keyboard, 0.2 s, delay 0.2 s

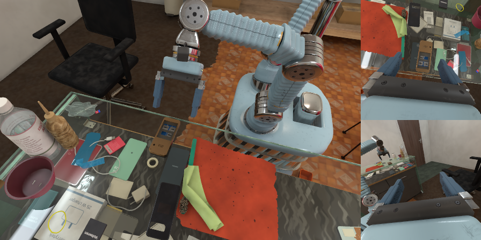R 241 403 1179, -78 7 -62, -62 1 78, 94. L -22 423 375, -21 77 -61, -95 0 32, 94. Camera 1369, -2 79 62, 100 2 0

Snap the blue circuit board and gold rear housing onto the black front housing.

-
